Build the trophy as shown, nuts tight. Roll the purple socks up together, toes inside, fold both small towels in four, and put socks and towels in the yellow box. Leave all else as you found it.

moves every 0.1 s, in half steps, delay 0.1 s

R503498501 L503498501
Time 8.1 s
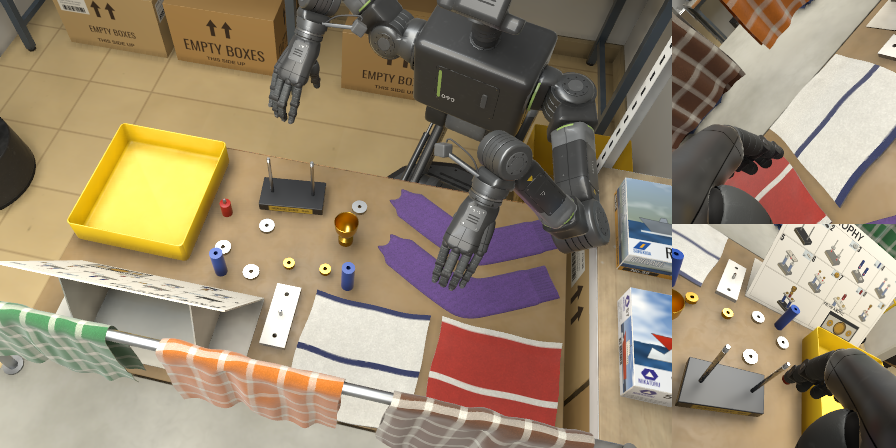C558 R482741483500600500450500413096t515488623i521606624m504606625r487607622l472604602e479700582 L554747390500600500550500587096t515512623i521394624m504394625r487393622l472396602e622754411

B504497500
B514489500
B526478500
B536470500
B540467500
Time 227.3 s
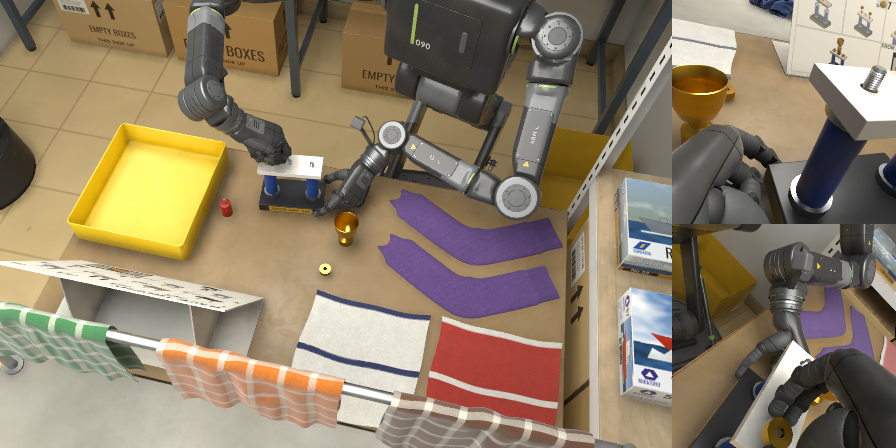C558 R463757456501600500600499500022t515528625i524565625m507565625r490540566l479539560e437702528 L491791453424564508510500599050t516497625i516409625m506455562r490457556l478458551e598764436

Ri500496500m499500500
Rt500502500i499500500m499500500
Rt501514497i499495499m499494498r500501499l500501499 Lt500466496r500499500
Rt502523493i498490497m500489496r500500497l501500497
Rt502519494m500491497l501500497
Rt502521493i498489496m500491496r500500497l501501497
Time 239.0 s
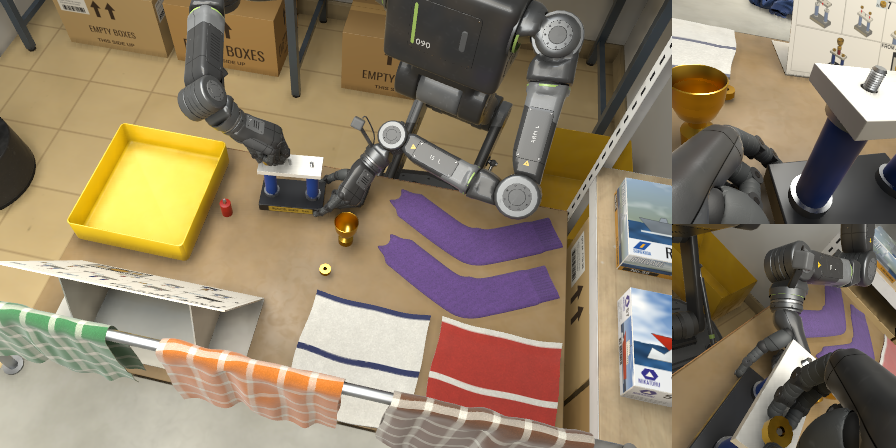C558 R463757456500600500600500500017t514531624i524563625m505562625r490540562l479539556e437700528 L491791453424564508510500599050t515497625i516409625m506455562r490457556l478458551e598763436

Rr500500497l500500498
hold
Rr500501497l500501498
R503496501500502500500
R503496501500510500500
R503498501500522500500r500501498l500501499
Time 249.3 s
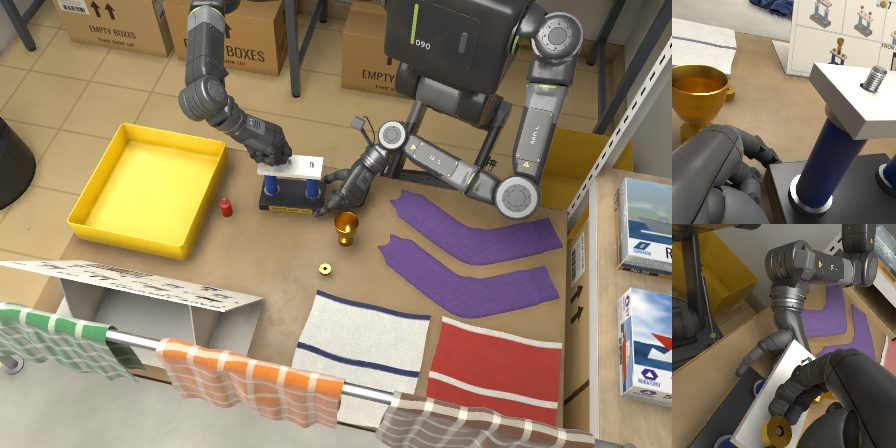C558 R463758456500600500600500500023t515527624i524565625m506566625r490540566l479539560e437701528 L491791453424564508510500599050t515497625i516409625m506455562r490457556l478458551e598764436

hold
Rt500499500i500496500m500496500
Rt500505499i499498500m500498500
Rt502518495i498493498m499493497r500501498l500501498
Rt503530488i498488495m499488494r500500497l501500497
Rt503531487i498486494m499486493r500500497l501500497
Rt503531487i498485494m500485493r500500497l501501497
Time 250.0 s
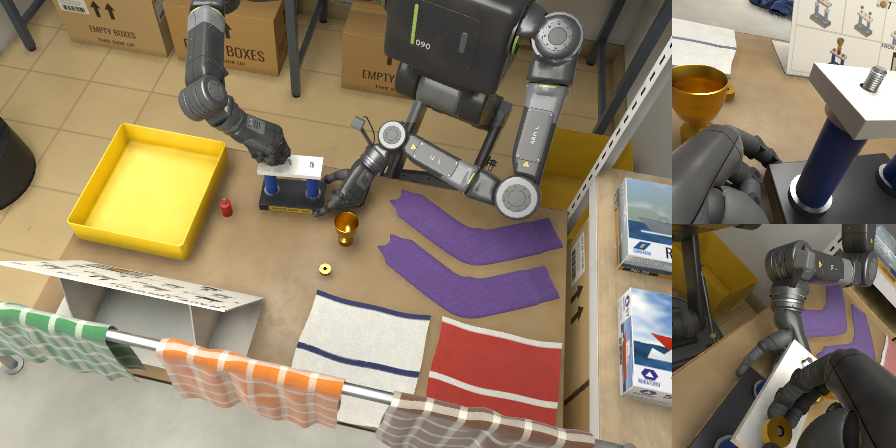C558 R463758456500600500600500500017t515531624i524562625m506563625r490540564l479539558e437701528 L491791453424564508510500599050t515497625i516409625m506455562r490457556l478458551e598764435

Ri497485495r500500497l501500497
Rr500500497l500500498
Rr500500497l500500498
hold
Rr500501497l500501498
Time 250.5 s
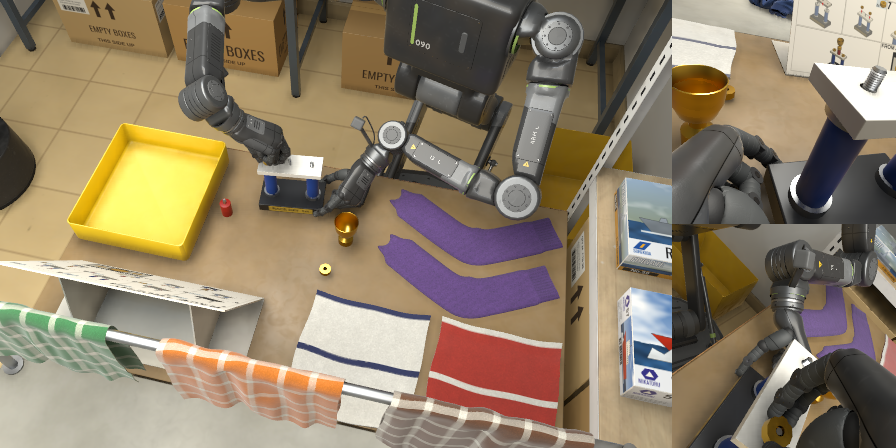C558 R463758456500600500600500500016t516531624i524562625m507563625r491540559l479540554e437701528 L491791453424564508510500599050t515497625i516409625m506455562r490457556l478458551e598764435

R503498501500508500500
R503498501500516500500
R503496501500526500500r499501499l500501499
R503496501500534500500
R503498501500540500500
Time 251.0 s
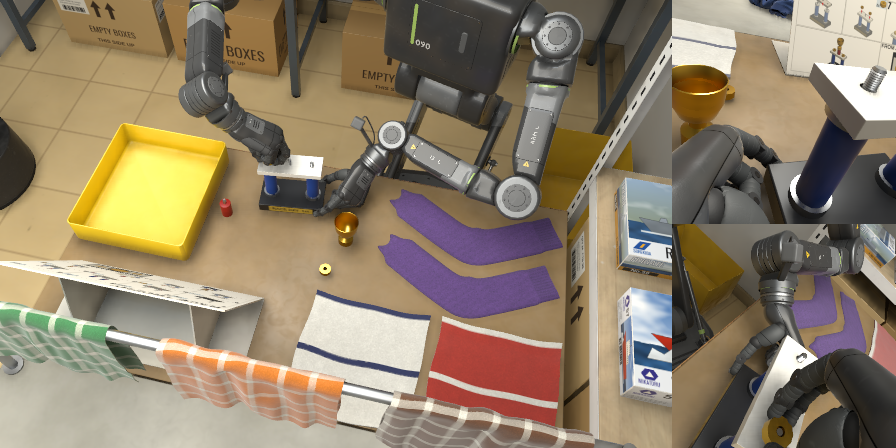C558 R463758456500600500599500488016t514531624i524561625m507564625r490541557l478541552e437701530 L491791453424564508510500599050t515497625i516408625m506455562r490457556l478458551e598764435

R502498499500540500500i498487495m498484493r500502499
R502498499500540500500e495492538
R502498499498540501500t509530487
R503496498498540501500
R503496498500540500500t512529488
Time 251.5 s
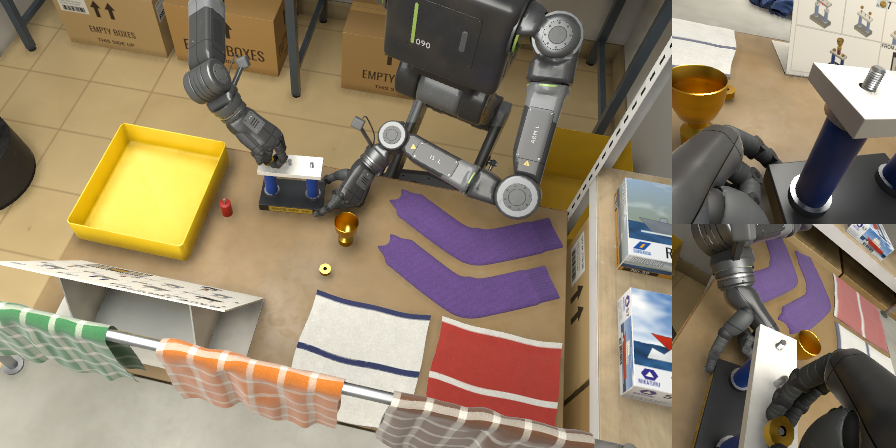C558 R463758456500600500589500455014t509533623i525560625m506564625r490543556l478541551e435700539 L491791453424564508510500599050t515497625i515408625m506455562r490457556l478458551e598763436

R502496499500540500500
R502498499498540501500t515529488
R502498499498542501500e498490532
R502496499500542500500t516529488m499483492
R502496499500542500500
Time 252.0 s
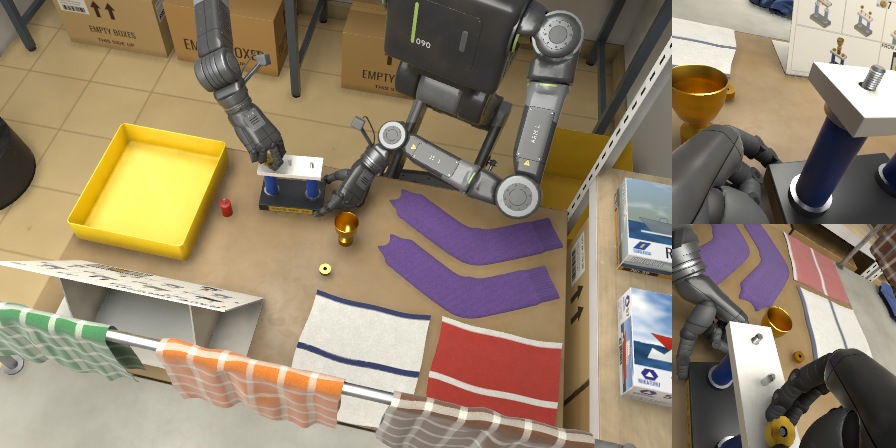C558 R463758456500600500570500428014t508533623i525559624m507564625r490543556l478541551e435699547 L491791453424564508510499599050t516497625i515408625m506455562r490457556l478458551e598763436

R501498497500542500500t517530487
R499498498498542501500
R499498498499542503500e503482517
R499498498501542502500t519530487m499481492
R499498498501542502500
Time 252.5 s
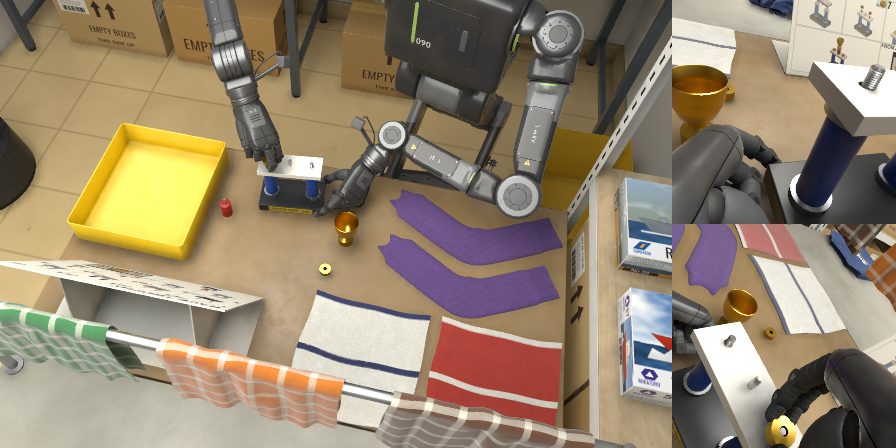C558 R463758456500600500542500409014t508533623i525559624m507565625r490543556l478541551e435696552 L491791453424564508510500599050t516497625i516408625m506455562r490457556l478458551e598763436

R497498499500542500500 L501498502
R497498499500542500500t520531486i496488495m497480490
R497498499501542502500
R495498499501542502500t493519491i498492497m499484493
R498500504501542502500t491510496i498491497m501492497
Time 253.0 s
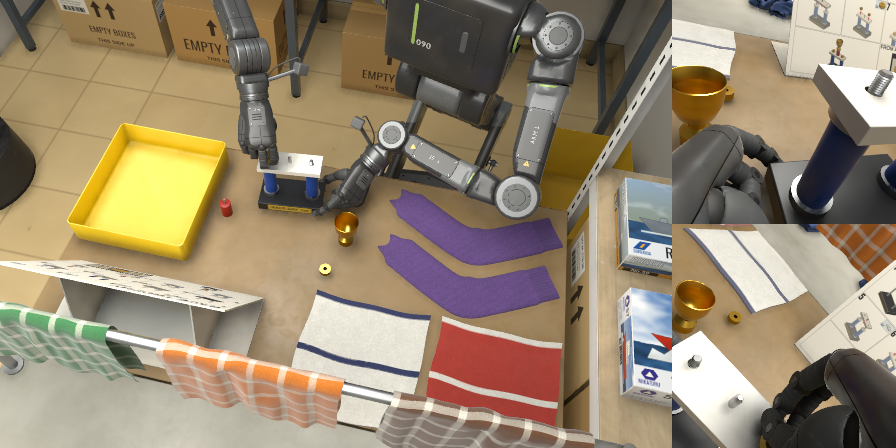C558 R463757456501600500509500400000t529551617i523554622m504553620r490543556l478541551e435694553 L491791453424564508510500599050t514497625i517409626m506455562r490457556l478458551e598763436

R500500504501542502500e501490490
R501500506503542501500t492512495i499489496m500493498
R501500506503540501500i499488495
R502500503501540502500t492512494i499486495m500491497 Lt503466496
R503502505501540502500t492513494m500491496
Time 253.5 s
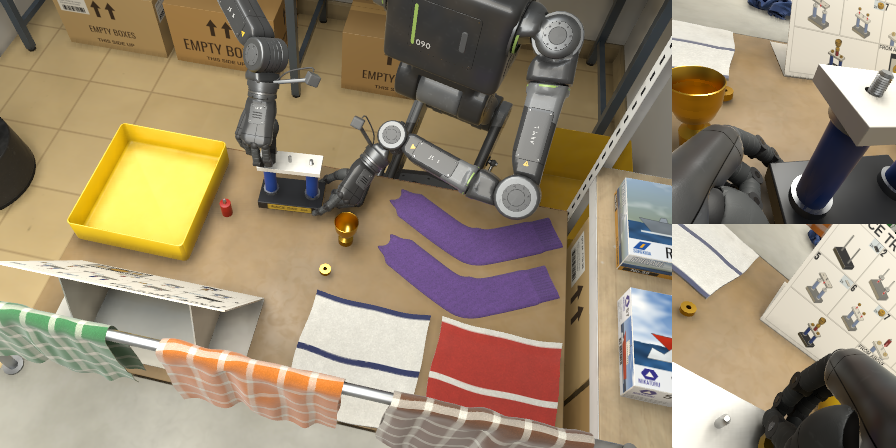C558 R463757456501600499475500403000t527552618i523557624m506553622r490543556l478541551e436692550 L491791453424564508511500599050t514497625i517409626m506455562r490457556l478458551e598763436

R505502504501540502500t492513493i498484494m499491495
R506500506503540501500
R506500506503526501500t492514493m499491496e504486476 Lt504466496
R505500504503512501500i497483493e503488486
Rt492513493i497484494l500501499
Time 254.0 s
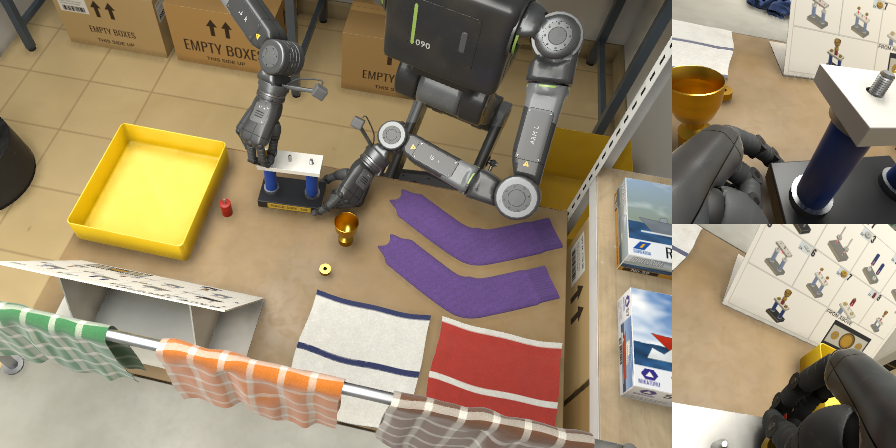C558 R462757456500600499448499414000t527552618i524557625m506551622r490543556l478541551e436691544 L491791453424564508511500599050t514497625i518409626m506455562r490457556l478458551e598763436

Rt491505497i497488496m499495498r500501498l500501498 Lt506466496i500537495
R503498501500500500500t490497500i498492498m499499500 L503498501500500500500
Rt490489503i500497500m500502501r499501498l500501498
R504498502t491489503i501499500m500502501r499500501l500500501
Rt491490503r500499503l501499503
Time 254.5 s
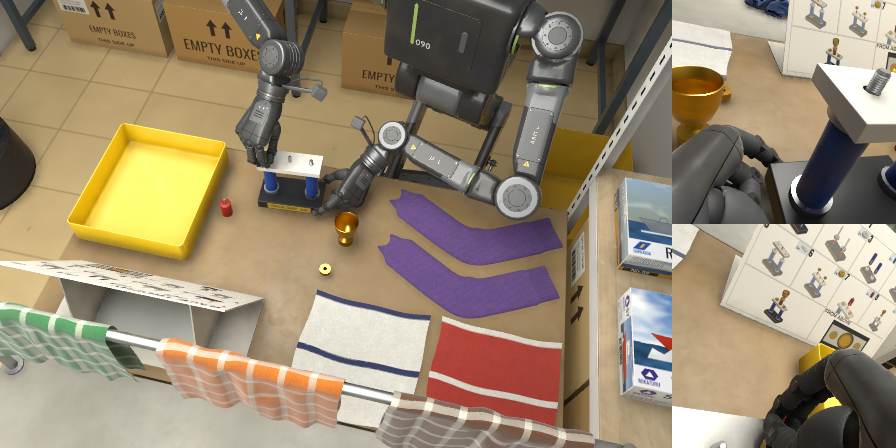C558 R462757455501600498448499415000t523548619i523557626m506552624r490544554l478543549e436690544 L491791453424564509512501599050t515497625i517409625m506455562r490457556l478458551e598763435

R501500506i500499500r500498504l501498504
Rt495500500i499495499m500497499r500498504l501498504
Rt497511495i498489496m499491496r500499502l501499502
Rt498518490i497485493m499488493r500500499l501500500 Lt507465496
Rt499515492i498488495m499491494r500501499l500501499
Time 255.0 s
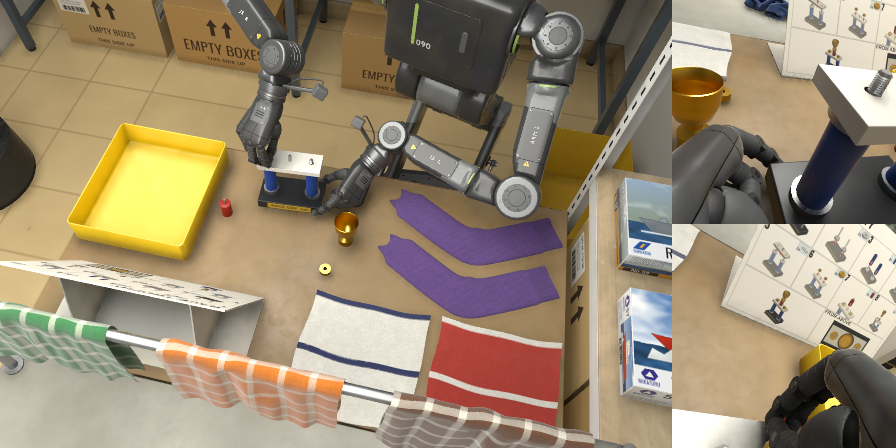C558 R463757455501600498448499415000t519549618i523556626m506551623r490542559l479540554e436690544 L491791453424564508512501599050t514497624i517409625m506455562r490457556l478458551e598763435

Rt499502499i500496498m500501498r500500501l500500501
Rt498482505i502511501m501513502r500500504l501498503
Rt497472506i501515500m501520503r500500504l500499503
Rt497470506m501518503r500501504
Rt497469506r500500502l500500502
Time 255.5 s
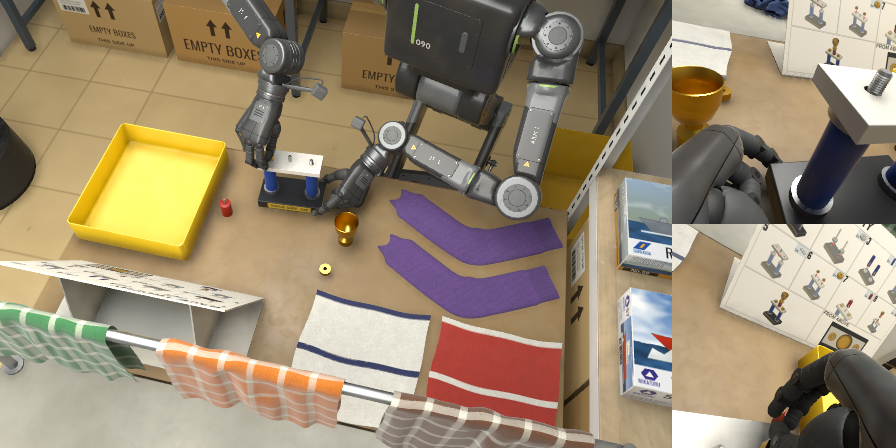C558 R462756455500600498448498415008t518544618i524568626m506566625r490542562l478540556e436690544 L491791453424564509512501599050t515497624i517409625m506455562r490457556l478458551e598763435

Rt497469506r500500502 L503498501
Rt497468506r500499501
Rt497464505r500499501l500500502 Lt509464496i500535495
Rt497465504r500499501
Rt498465504
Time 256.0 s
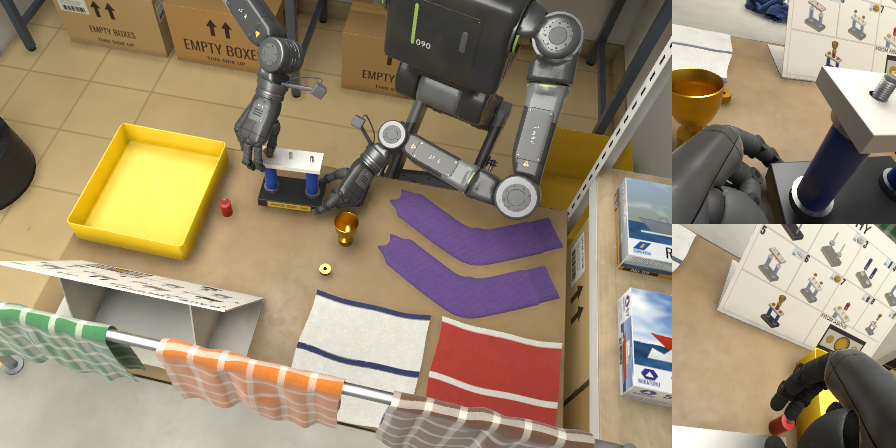C558 R462755454500600497448498415023t516534621i524572626m507572625r490541565l478539559e436689544 L491790453423564508512502599050t514498624i517410625m506455562r490457556l478458551e598763436

Rt499466503r500499501l501500501
Rt499466502
Rt500466502 Lt511464496i499535496
Rt500466502
Rt501465501
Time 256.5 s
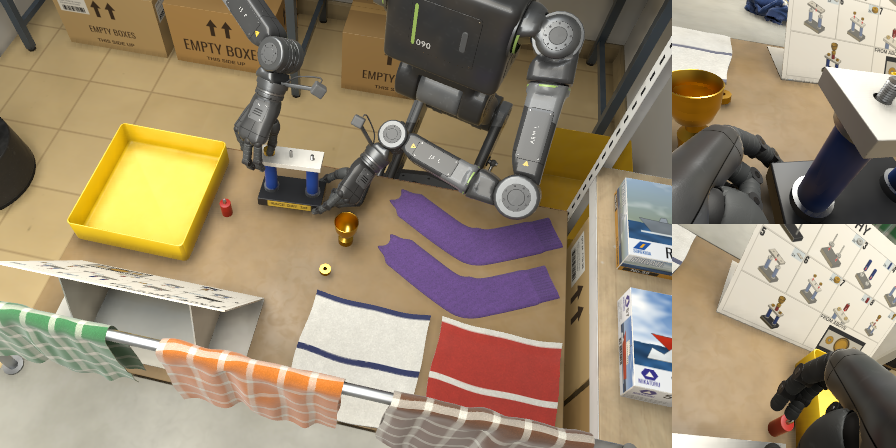C558 R462754454500600497448498415027t514529622i524572626m507572625r490540566l479539560e436689544 L491790453423564507512503599051t514498624i517410625m506455562r490457556l478458551e598763436

R507520512t501464501
R503516510t500466500
R499498498t497498500
R499490494t499521501 Lt504463496i504533496
R500490493t500525501
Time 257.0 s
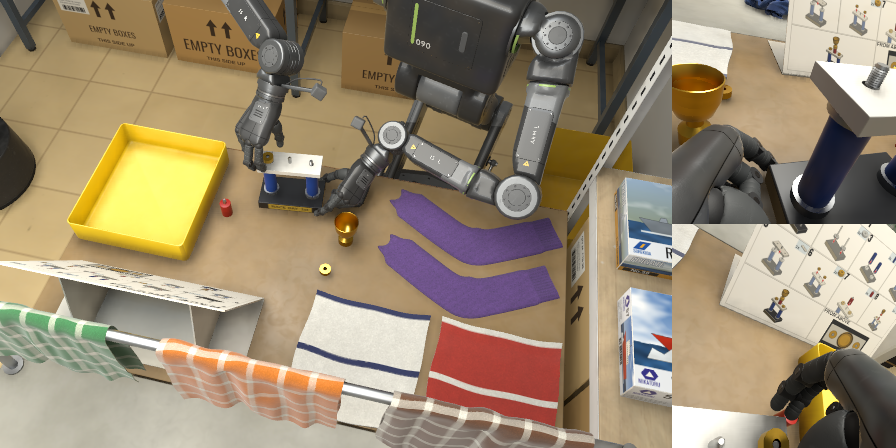C558 R462756455501600499448499415058t515499625i524572626m507572625r490540566l479539560e436690544 L491791454424565509512501599051t519499624i512410625m506455562r490457556l478458551e598763435

R500492493t500518499
R501492495
R501490495t500505499 Lt504464496i505534496
R500488496
R500490496t500503500 Lt503464496
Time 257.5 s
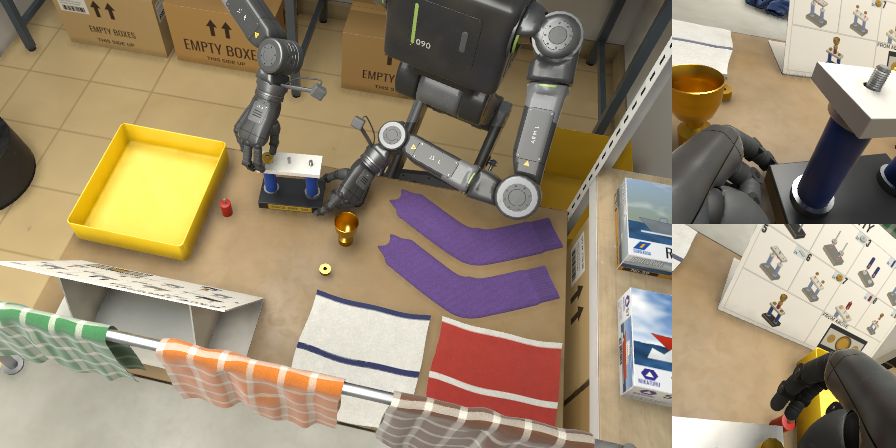C558 R462754453500600499448499415035t515521624i524572626m507572625r490540566l479539560e437689543 L491791454424564509512500599051t518498624i512410625m506455562r490457556l478458551e598763435

R501488497t500501500
R502488499
R504488500t500499500 Lt502464496
R503488498
R502488499
